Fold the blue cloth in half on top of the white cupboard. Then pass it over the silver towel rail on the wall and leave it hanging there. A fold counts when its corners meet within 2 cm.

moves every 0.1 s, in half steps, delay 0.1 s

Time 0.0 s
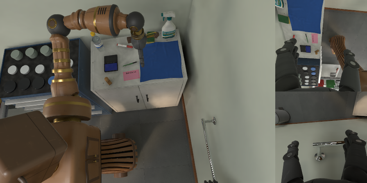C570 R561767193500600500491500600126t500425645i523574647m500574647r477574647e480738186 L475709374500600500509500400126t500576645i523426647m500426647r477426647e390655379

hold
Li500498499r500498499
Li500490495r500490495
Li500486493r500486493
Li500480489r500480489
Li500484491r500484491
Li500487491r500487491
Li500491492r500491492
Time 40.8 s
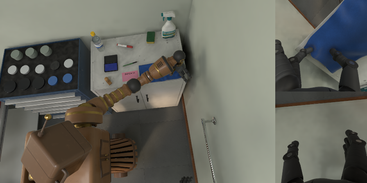C570 R538814191547588504491500600126t500425645i523574647m500574647r477574647e445818182 L531815389503600499425503566045t500533645i523398629m500470646r477398629e456775350

Lm500505500
Lt500495500m500505500
Lt500495500m500505500
Lt500495500m500505500
Lt500495500m500505500
Lt500495500m500505500
L500504500498500501500t500495500m500505500
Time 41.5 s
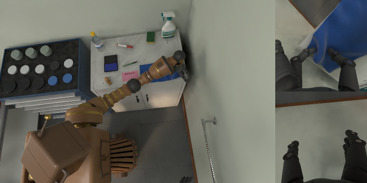C570 R538814191547588504491500600126t500425645i523574647m500574647r477574647e445818182 L531815389503600498425503566030t500527645i523398629m500479646r477398629e456775350

Lt500495500m500505500
Lt500495500m500505500
Lt500495500m500505500
Lm500505500
Lt500495500m500505500
Lm500505500
Lt500495500m500505500
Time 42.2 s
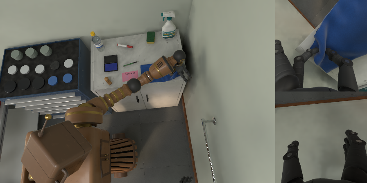C570 R538814191547588504491500600126t500425645i523574647m500574647r477574647e445818182 L531815389503600498425503566014t500519645i523398629m500487647r477398629e456775350

Lt500495500m500505500
Lt500495500m500505500
Lt500494500m500506500
Lt500499499m500504499
Lt500487494i500502502m500520490r500502502
Lt500475487i500506505m500536477r500506505
Lt500466481m500545465
Li500506505r500506505
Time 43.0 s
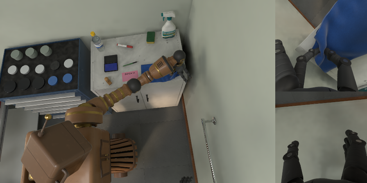C570 R538814191547588504491500600126t500425645i523574647m500574647r477574647e445818182 L531815389503600498425503566005t500516645i523401632m500493646r477401632e456775350

Lt500468482i500506505m500542467r500506505
Li500506505r500507505
Li500507505
Lr500505503
Lr500505503
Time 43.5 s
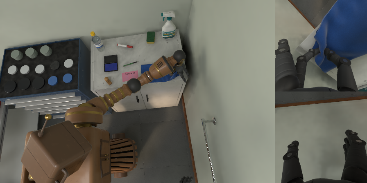C570 R538814191547588504491500600126t500425645i523574647m500574647r477574647e445818182 L531815389503600498425503566004t500515645i523410639m500493646r477410639e456775350

Li500502501r500506504
Li500503501r500506503
Li500503502
Li500504502r500502501
Li500505503r500503501
Li500502501r500504502
Li500502501r500503501
Lr500503501
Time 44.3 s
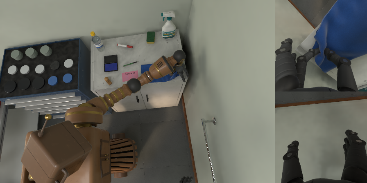C570 R538814191547588504491500600126t500425645i523574647m500574647r477574647e445818182 L531815389503600498425503566004t500515645i523417643m500493646r477420644e456775350

hold
Li500502501
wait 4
L497500499
L497494499
L495484503
L489470506
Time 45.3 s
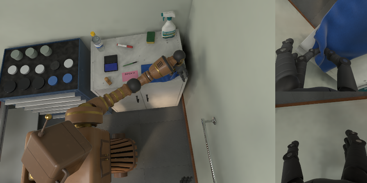C570 R538815191546588504491500600126t500425645i523574647m500574647r477574647e445818182 L531815389502600498425503566004t500515645i523419644m500493646r477422645e456775350

R497498499 L486458508500502496500
L486454508500502491500
L485452506500504487500
L480450504501510481500
L472446503502520478500
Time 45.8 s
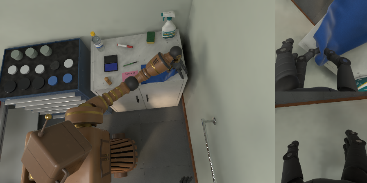C570 R538814191547588504491500600126t500425645i523574647m500574647r477574647e445818182 L528804390509600498427508568004t500515645i523419644m500493646r477422645e451776355

L468444503503528480500
L467442502504534482500
R500500500 L467442502503536485500
L469442501504536486500
L469440501505536488500
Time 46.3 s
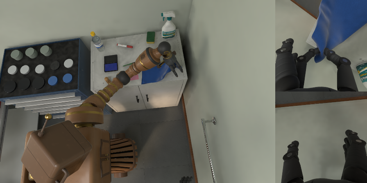C570 R538814191547588504491500600126t500425645i523574647m500574647r477574647e445818182 L520789391526597497449516585003t500514644i523419644m500493646r477422645e436776366

L472442499506536490500
L478446498504536491500
L489450492505534488500
L499454489507534487500
L504456486507534487500
